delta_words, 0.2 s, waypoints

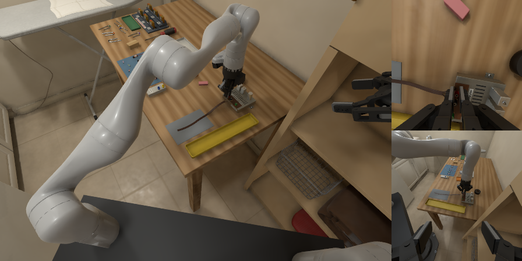R 333 312 305, -51 62 60, 73 -5 68, 85. L 141 618 623, 0 100 0, 72 0 69, 9. Camera 674, 0 83 56, 100 0 0

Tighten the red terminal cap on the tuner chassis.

R right 0 L right 1 up 1 cw 13 close 9
